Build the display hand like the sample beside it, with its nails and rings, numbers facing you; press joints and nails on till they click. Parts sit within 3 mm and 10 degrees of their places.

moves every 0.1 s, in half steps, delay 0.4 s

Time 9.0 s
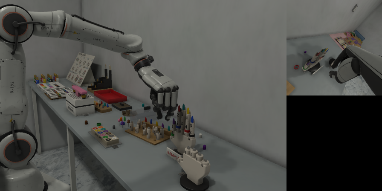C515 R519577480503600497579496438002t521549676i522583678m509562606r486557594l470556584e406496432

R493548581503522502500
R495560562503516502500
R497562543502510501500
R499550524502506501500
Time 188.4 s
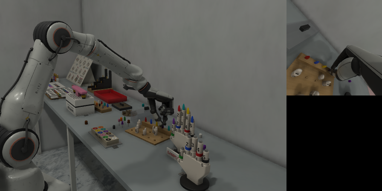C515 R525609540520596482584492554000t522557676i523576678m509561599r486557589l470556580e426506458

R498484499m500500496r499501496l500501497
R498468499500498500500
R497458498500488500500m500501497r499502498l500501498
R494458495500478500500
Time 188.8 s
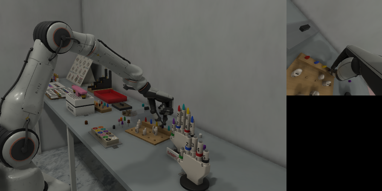C515 R525609540520596482584492554000t522557676i523576678m509562594r487558584l470557576e426506458

R491466495500468500500m500502498r500502499l500501499
R491476495500462500500
R494484495502464501500
R494490495502468501500
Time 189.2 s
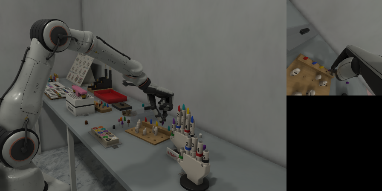C515 R524602540521596483580492559000t522557676i523576678m509562590r486559581l469558573e424504456

R494494495502472501500
R495494496502474501500
R496496495502474501500
R496498495500474503500
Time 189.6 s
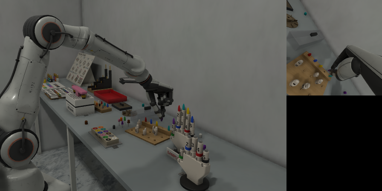C515 R523598540525596489562493578000t522557676i523576678m509564589r486560580l469559572e422502450

R496498495500474503500
R495498496500474500500
R495498496500470500500
R494500495500464503500
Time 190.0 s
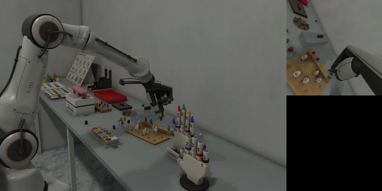C515 R522597540527596494545493589000t522557676i523576678m509564589r486560580l469559572e422501447

R495500494500458503500
R492498494500452503500
R492496494502448501500
R492500494502446501500
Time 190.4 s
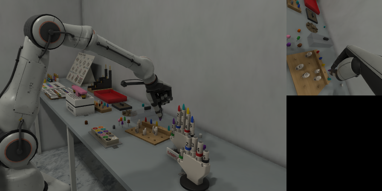C515 R521597539527596500524493597000t522557676i523576678m509564589r486560580l469559572e423501446

R494500495500448503500
R495500494499448504500
R493502492498446503500
R492506494498446503500
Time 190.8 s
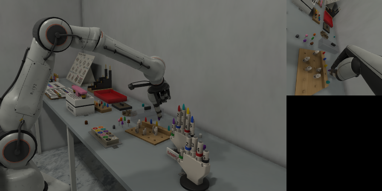C515 R519596539526596510487493599000t522557676i523576678m509564589r486560580l469559572e429503447

R492510494498450503500
R492516494498458503500
R492520494498466503500
R494526495498478503500
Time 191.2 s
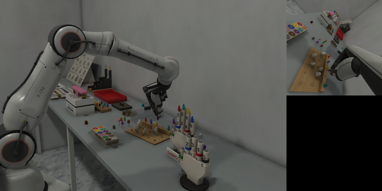C515 R517596539520596520449493586000t522557676i523576678m509564589r486560580l469559572e439508450

R495526496499490502500
R497514498499496502500
hold
hold
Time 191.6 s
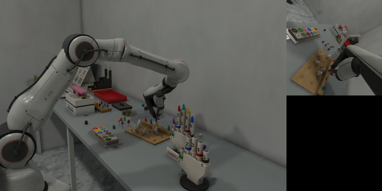C515 R516600539513596524427493568000t522557676i523576678m509564589r486560580l469559572e448515454

R497506498502498501500
R495512496503496502500
R495514496503498502500
R497514498
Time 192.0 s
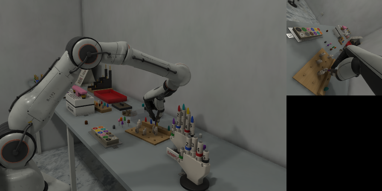C515 R515602539511596524425492565000t522557676i523576678m509564589r486560580l469559572e450517456

R498512499
R498510499
R498506499
R498504499
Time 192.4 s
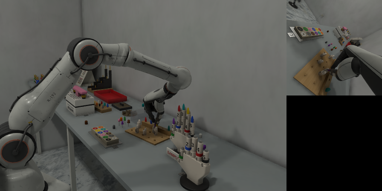C515 R515605538509596526424490564000t522557676i523576678m509564589r486560580l469559572e451518456

R498504499
R498504499
hold
hold
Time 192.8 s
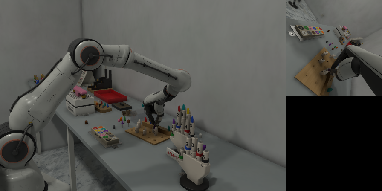C515 R515607538509596526424490564000t522557676i523576678m509564589r486560580l469559572e451518456

hold
hold
hold
R497498500
hold
